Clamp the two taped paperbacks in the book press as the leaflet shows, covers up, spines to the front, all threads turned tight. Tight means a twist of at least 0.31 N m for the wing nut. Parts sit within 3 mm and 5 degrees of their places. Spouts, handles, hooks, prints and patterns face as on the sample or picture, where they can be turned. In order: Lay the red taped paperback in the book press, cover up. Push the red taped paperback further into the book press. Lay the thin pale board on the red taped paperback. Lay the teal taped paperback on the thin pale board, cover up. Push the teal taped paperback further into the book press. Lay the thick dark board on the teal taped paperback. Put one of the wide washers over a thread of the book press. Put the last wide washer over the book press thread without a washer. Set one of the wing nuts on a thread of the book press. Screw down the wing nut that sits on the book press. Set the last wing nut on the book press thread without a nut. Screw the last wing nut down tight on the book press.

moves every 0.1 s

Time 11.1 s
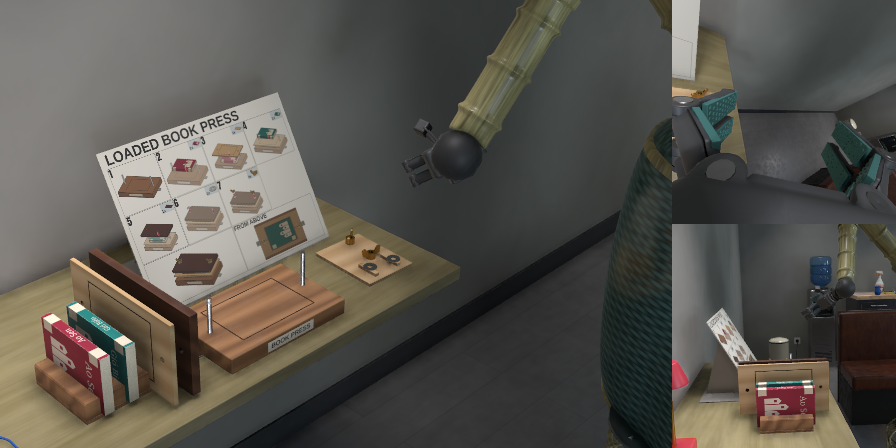C529 R554717716499545589589459521112e621595697

hold
B500500503
B500500510
B500500520
R499500499 B500500531
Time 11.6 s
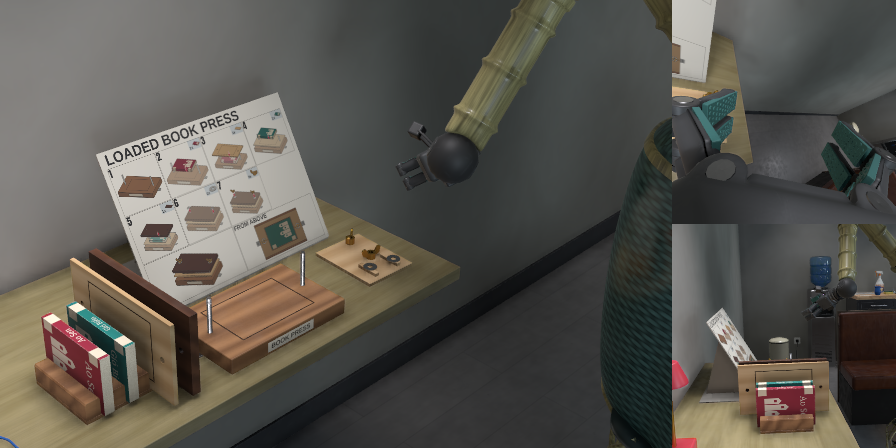C529 R549717712495545589588459525112e618595695

B500500540
R499500499 B500500549
R499500499 B500500557
B500500563
B500500568
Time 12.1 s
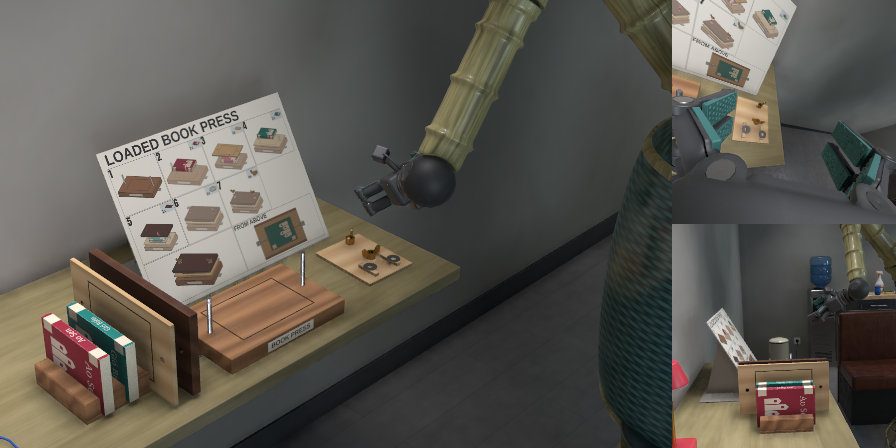C529 R526717686477545586581459543112e599596686

R500500499 B500500573
B500500576
B500500578
R500499499 B500500578
B500500577
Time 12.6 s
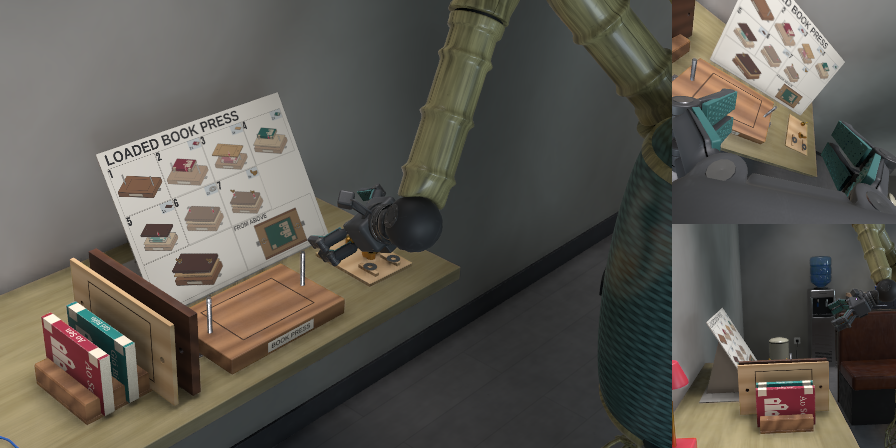C529 R505717643453545576565459565112e575596665

B500500575
B500500572
B500500566
B500500560
R500500501 B500500552
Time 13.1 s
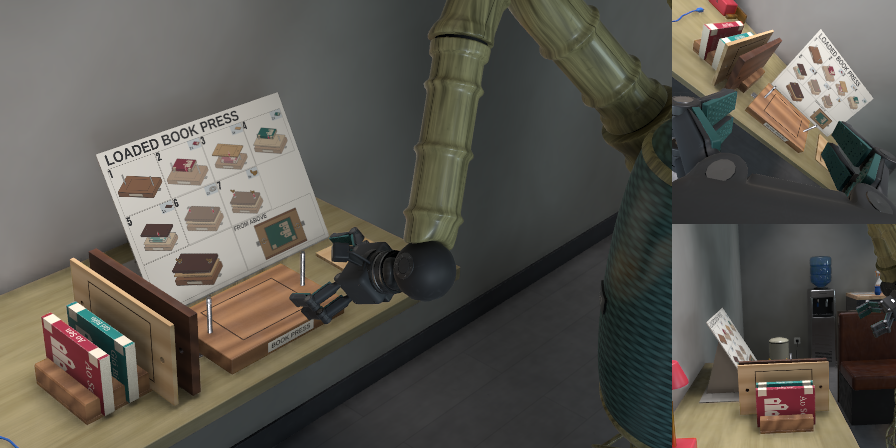C529 R498717603435545561546459579112e559596640

B500500545
R500500501 B500500536
R501500501 B500500526
B500500516
R500500502 B500500507
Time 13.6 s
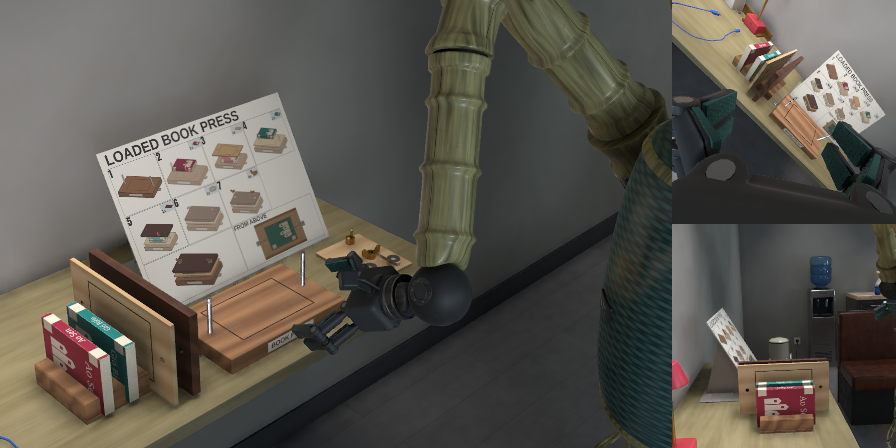C529 R498717586429545554537459583112e554596628

hold
hold
hold
hold
R494501501502497496500
R486502503504493492500
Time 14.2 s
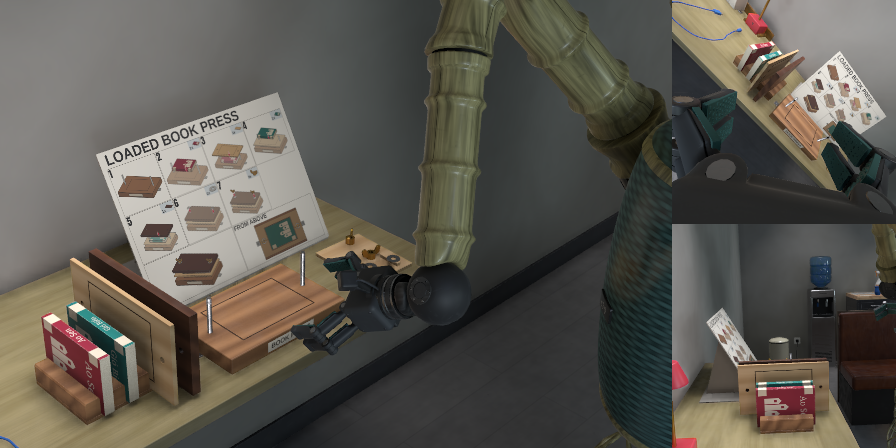C529 R497717586429546553534457584112e554596629

R476503505507488488500
R469504506509483485500
R466505506510481483500
R464505506511479483460
R462506507511477484460
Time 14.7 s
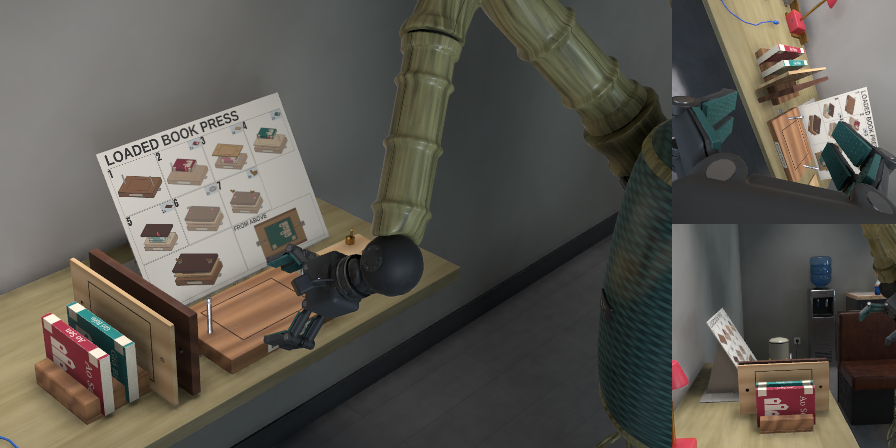C529 R482719589429557542499440580112e549598644

R462506507510476484460
R462506507510476485460
R462506507509475486460
R462507507509475486473
R462507507508475486500
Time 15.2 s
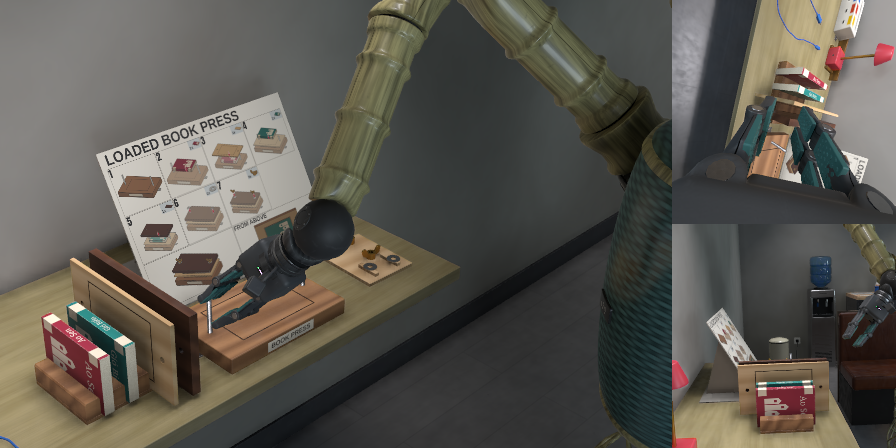C529 R459723594435573521444436552028e544604662

R464506506507476486500
R465505507507477487500
R467505506507478487500
R468505506507478487500
R467506506508478487500e477540522
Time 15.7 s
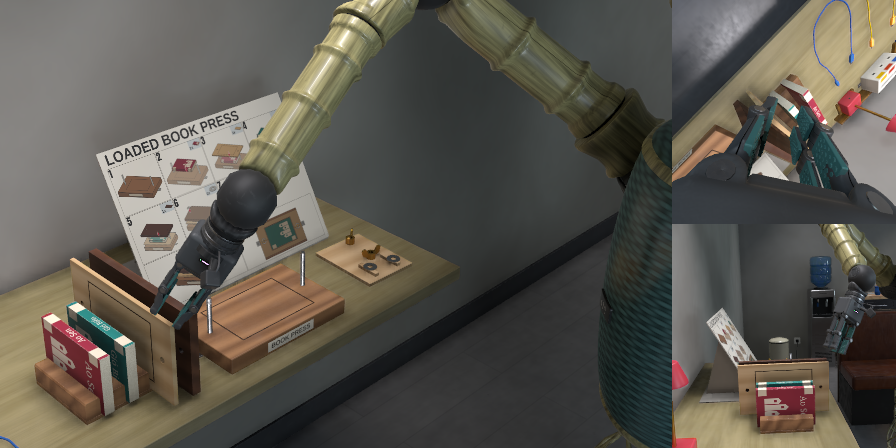C529 R442726598449586507416449517029e536617675

R466507507510477487500e476543515
R465508508511477487500
R464507507512477488500
R464507506514476489500
R465508507516476490500
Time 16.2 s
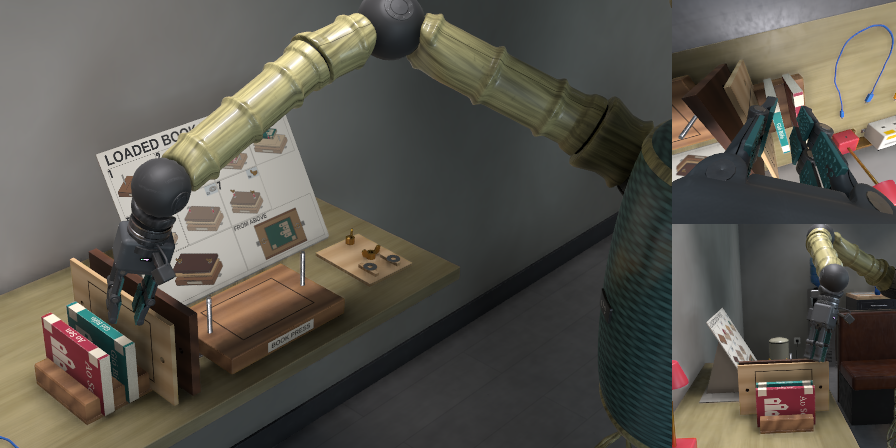C529 R420731603472596509409477465029e523639674

R466509507517477492500
R468508506516478496500
R473506505514481499500
R481504503510487501500
R489502501506492501500
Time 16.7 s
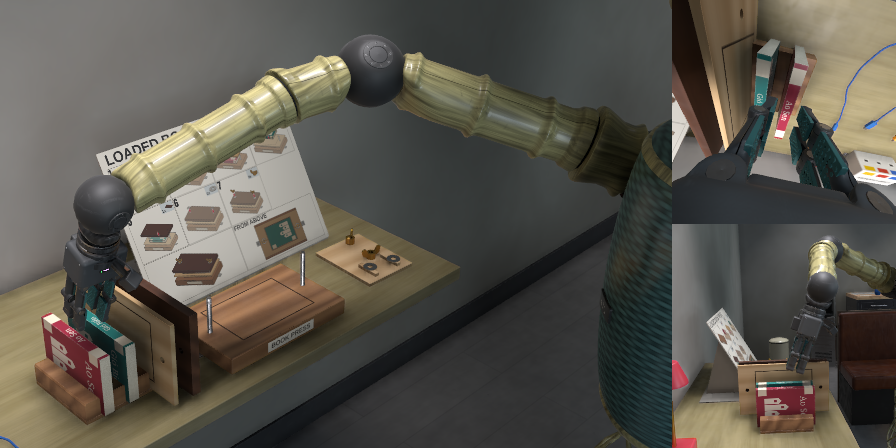C529 R405735607475594524427498431029e516652659

R495501500504496501500
R498500500502498501500
hold
R500499500500500501500
hold
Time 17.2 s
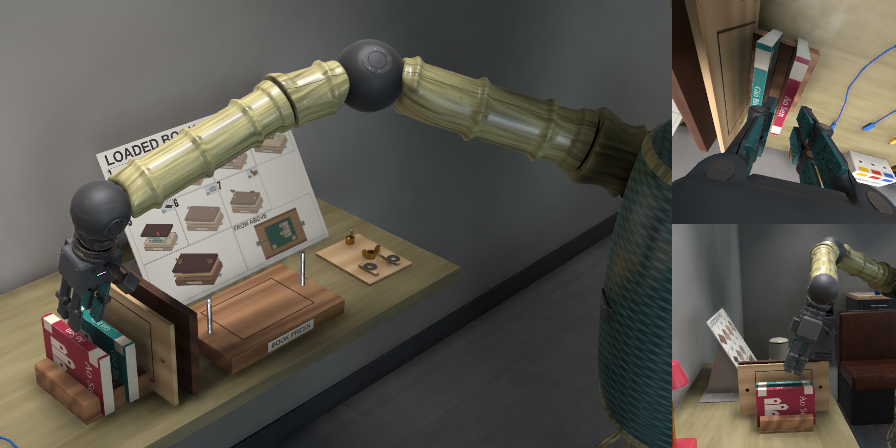C529 R403735607473593526430500428029e516653657

R500499501
hold
hold
R497507503
R494514505
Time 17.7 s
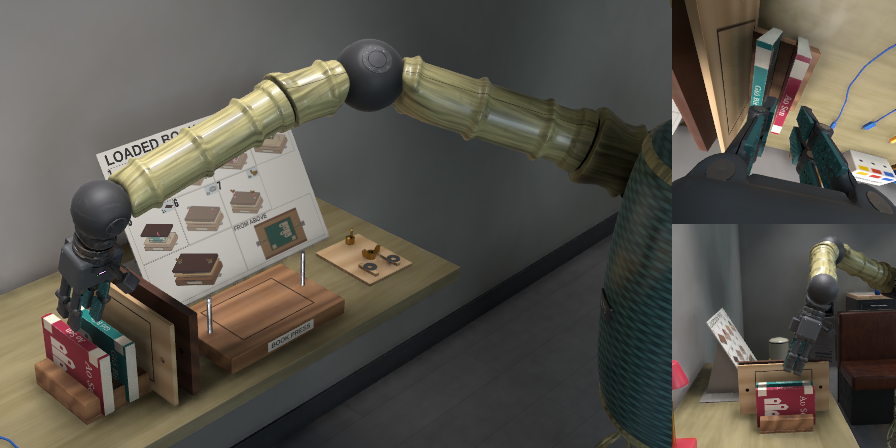C529 R403735607473593526430500428029e515653657

R492522507
R491525508
R493524507
R495519505
R496514504
